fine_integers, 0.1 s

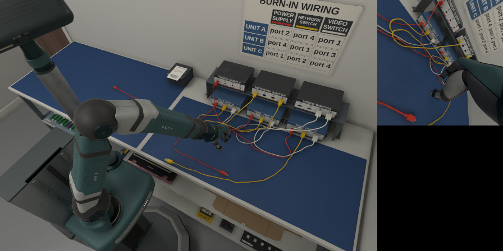R 306 469 974, 27 -4 -96, 13 99 0, 15, tips 15 26 124, 15 68 125, 6 44 74. Base. Camera 525 -41 1819, -38 49 -78, 86 50 -10
30575,46933,97365,1818,28562,-295,1513,1515,2557,12443,1524,6755,12521,641,4384,7398,0,0,0

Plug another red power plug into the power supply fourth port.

30542,46936,97371,1835,28543,-308,1471,1532,2616,12439,1512,6776,12519,635,4386,7377,4970,0,-1
